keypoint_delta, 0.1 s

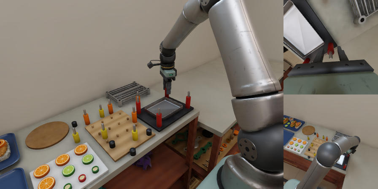R 112 406 798, 0 100 0, -19 0 98, 44. Base. Camera 471, -3 47 88, 100 5 0

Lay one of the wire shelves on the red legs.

R496477503500500500499500500 B500500500
